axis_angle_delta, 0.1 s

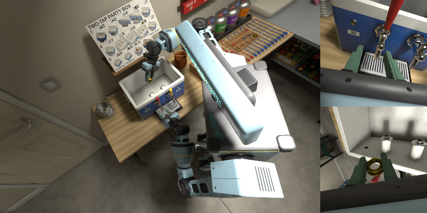R 440 -338 308, 30 38 -88, -58 -65 -48, 30. L 356 -153 174, 60 -71 -37, -76 -65 0, 44. Base. Camera 207 273 1079, 17 -46 -87, -99 -5 -16

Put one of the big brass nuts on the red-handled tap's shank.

right position: 1.2 0.6 -4.7; rotation: 0.80 0.60 -0.10 10.2; gripper: 0.0
left position: 0.8 -3.4 -0.2; rotation: 0.07 -0.12 -0.99 3.5
base: 0.0 0.0 0.0
